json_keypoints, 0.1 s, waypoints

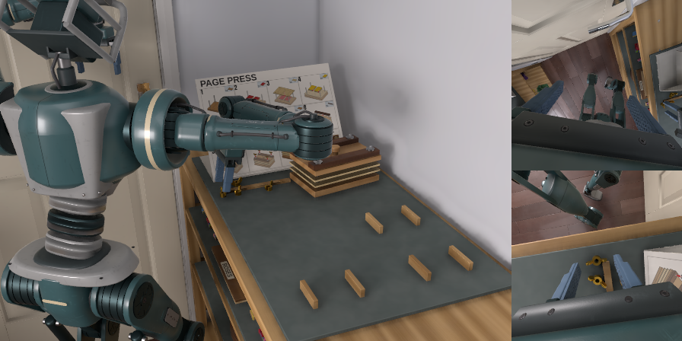R 253 -262 50, -12 16 -98, 79 61 0, 58. L 389 150 310, 0 0 -100, 0 -100 0, 110. Base. Camera -982 -743 708, 86 27 -43, 28 -96 -4
{"right": {"points": [267.7, -280.6, 167.9, 222.2, -285.4, 50.4, 283.9, -238.3, 50.2]}, "left": {"points": [388.5, 150.1, 429.9, 388.6, 85.1, 310.0, 388.5, 215.1, 309.9]}, "base": [0.0, 0.0, 0.000]}

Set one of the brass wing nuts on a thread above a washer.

{"right": {"points": [266.4, -279.8, 149.6, 221.2, -285.7, 32.0, 282.6, -238.2, 31.6]}, "base": [-0.2, -0.1, 0.000]}
